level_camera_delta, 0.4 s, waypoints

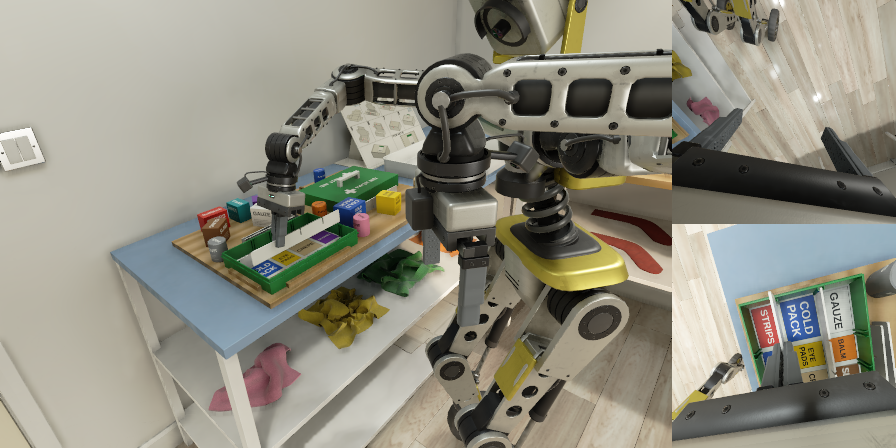R -167 425 801, -17 97 -18, -71 0 70, 2. L 105 272 385, 0 100 0, 10 0 -100, 110. Base. Camera 519, -4 44 90, 100 9 0

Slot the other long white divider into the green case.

R501503499498500502498 B500500500
